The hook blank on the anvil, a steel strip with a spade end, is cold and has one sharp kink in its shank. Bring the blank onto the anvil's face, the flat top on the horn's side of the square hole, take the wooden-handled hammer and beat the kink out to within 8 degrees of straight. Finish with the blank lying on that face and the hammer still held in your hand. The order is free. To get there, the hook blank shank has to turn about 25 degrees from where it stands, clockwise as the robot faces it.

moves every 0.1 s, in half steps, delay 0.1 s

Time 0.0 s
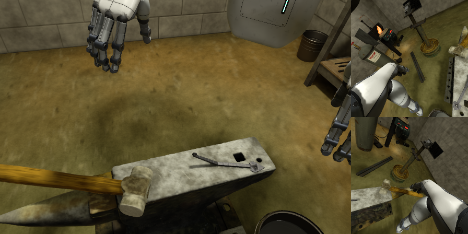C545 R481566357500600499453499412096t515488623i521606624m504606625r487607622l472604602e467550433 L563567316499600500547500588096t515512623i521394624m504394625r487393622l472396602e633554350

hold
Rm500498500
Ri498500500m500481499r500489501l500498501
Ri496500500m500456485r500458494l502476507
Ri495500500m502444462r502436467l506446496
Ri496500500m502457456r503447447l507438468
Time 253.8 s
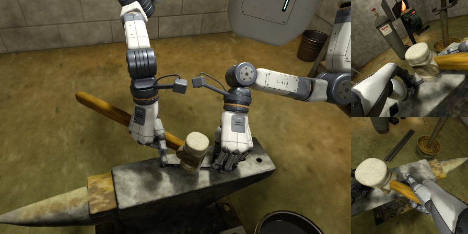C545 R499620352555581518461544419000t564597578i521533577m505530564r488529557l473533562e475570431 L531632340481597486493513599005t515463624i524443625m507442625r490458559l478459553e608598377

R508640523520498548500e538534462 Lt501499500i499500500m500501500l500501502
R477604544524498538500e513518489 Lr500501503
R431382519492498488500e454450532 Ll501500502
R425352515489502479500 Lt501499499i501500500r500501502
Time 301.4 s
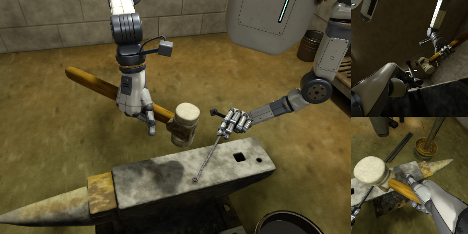C545 R493615362548585521458544421000t563597578i521533577m505530564r489529557l473533562e468567438 L540635366448497414498600498000t515446619i527447626m505451623r490457556l478458551e613615399

Lt500521505i498491500m501488502r500502509
Lt500524505i499491499m501488502
Lt499520504i498494498
Lt499507501i498496499m500496501r500500502l500500502
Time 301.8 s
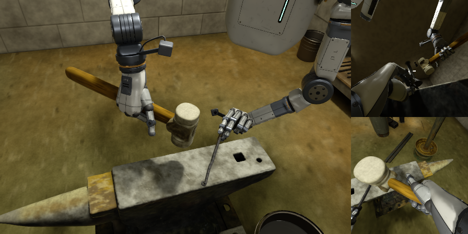C545 R493615362548585521458544421000t563597578i521533577m505530564r489529557l473533562e468567438 L540635366448497415498600498015t515468624i525438625m506439625r490459564l479460556e613615399

Lt500501500i498500500r500500502
hold
Lt500499500i500502500l500500502
Lt500499500
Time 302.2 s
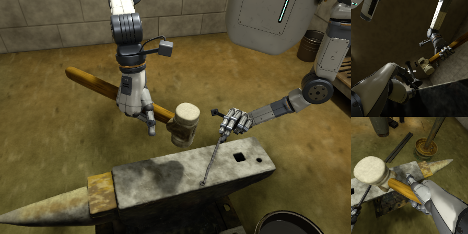C545 R493615362548585521458544421000t563597578i521533577m505530564r489529557l473533562e468567438 L540635366448497415498600498017t515470624i523437625m506438625r490459566l478460558e613615399

hold
Ll500501501
Li500501500
Ll501501500
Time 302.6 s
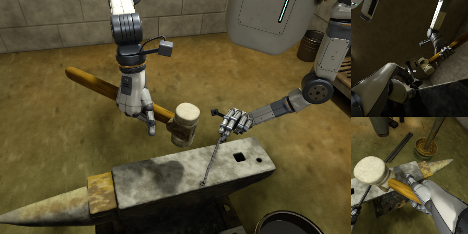C545 R493615362548585521458544421000t563597578i521533577m505530564r489529557l473533562e468567438 L540635366448497415498600498016t515469624i524438625m506438625r490459566l478461560e613615399

Lt500506500i500494500m500493500
L500498500t500510500i500487500m500489500
L501496502i500487500
L506496513t500506500i500494500
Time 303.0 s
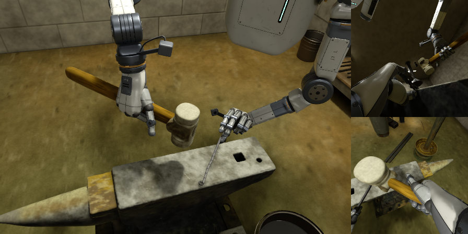C545 R493615362548585521458544421000t563597578i521533577m505530564r489529557l473533562e468567438 L540635366448497414498600498034t515477624i524427625m506429626r490459566l479461559e613615399

L511496526t500501500i500501500m500499500
L513496533
L513496532501500502500t500494500i500505500m500505500
L509498520505498509500i500505500m500505500
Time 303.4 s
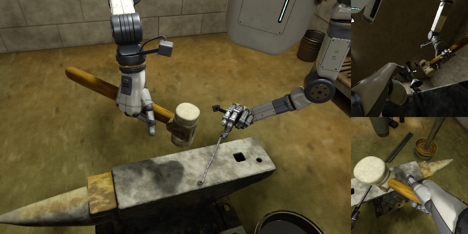C545 R493615362548585521458544421000t563597578i521533577m505530564r489529557l473533562e468567438 L543634373448497415497600498034t515477624i524429625m506428626r490459566l479461559e616615401

L503498509511496513500i500505500m500505500
L499496504517494520500t500496500i500505500m500504500
L499494504521494525500t500497499i500502499m500503499r500500499
L500494506523494524500t500498500i500502500m500502500r500501500
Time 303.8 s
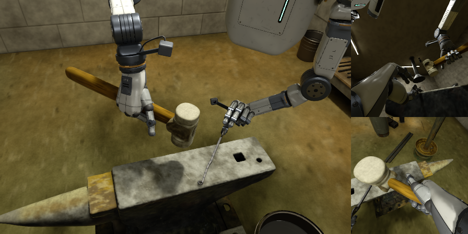C545 R493615362548585521458544421000t563597578i521533577m505530564r489529557l473533562e468567438 L543634374452501413483598510022t515472624i524435625m506434625r490459566l479461559e613616405

L499496504523494524500t500496499i500502500m500503499r500500499e493502534
L501496504524492526500t500500501i500501501m500500501r499500500
L502496506521492525500t500496499i500501499m500503499r500500499
L499494504521492525500t500502501i500499500m500499500r500500501
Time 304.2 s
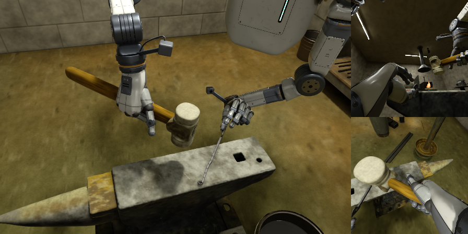C545 R493615362548585521458544421000t563597578i521533577m505530564r489529557l473533562e468567438 L543633375455508411465590525019t515469624i524436625m506436625r490460566l479461559e611616411

L499494504524494526500
L500494506524494526500i500499501
L501494504521494525500t500501500
L501494504521492525500
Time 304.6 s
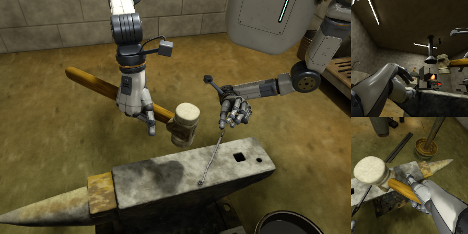C545 R493615362548585521458544421000t563597578i521533577m505530564r489529557l473533562e468567438 L543632375457515411448576538021t515471625i524435626m506435625r490460567l479461559e610616415

L499496504523492524500
L499496504524494526500
L501494504521494525500
L501494504521494525500
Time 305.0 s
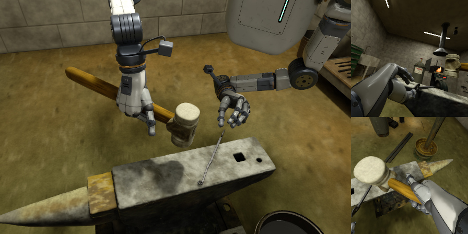C545 R493615362548585521458544421000t563597578i521533577m505530564r489529557l473533562e468567438 L543632376459523412433558546021t515471624i524435626m506435625r490460567l479461559e609616419

L501496502524492526500
L503498501524492526500e497500503
L502498499521494525500e497502492
L500498500521494525500e499502490
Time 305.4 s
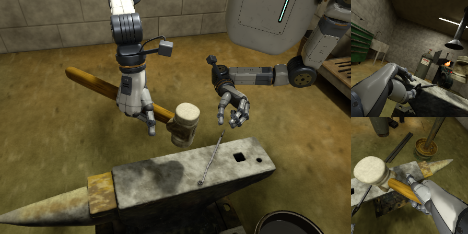C545 R493615362548585521458544421000t563597578i521533577m505530564r489529557l473533562e468567438 L544631376458530414421535551021t515471624i524435626m506435625r490460567l479461559e609616420

L500498500523494524500
L502498499524492526500
L502498499523492524500e500500500
L501498502518494521500
